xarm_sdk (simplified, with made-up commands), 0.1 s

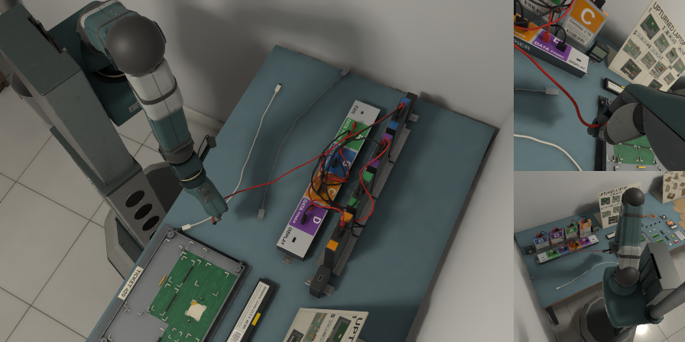R 19 -352 90, -2 11 -99, -10 -99 -10, 0, tips 9 46 123, 20 41 122, 6 45 62. Base. Camera -199 -904 1431, 25 38 -89, 75 -66 -7
arm.set_servo_cartesian([19.5, -351.8, 89.8, -174.0, 1.7, -5.9])
arm.set_gripper_position(0)
arm.move_thumb(9.0, 45.6, 123.0)
arm.move_index(19.8, 41.1, 122.2)
arm.move_middle(6.4, 45.5, 62.3)
base.move(0.0, 0.0, 0.0)

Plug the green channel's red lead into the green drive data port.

arm.set_servo_cartesian([16.4, -351.4, 89.7, -174.0, 1.9, -5.9])
arm.move_thumb(15.5, 53.2, 120.9)
arm.move_index(19.5, 36.9, 120.4)
arm.move_middle(6.4, 45.0, 62.6)
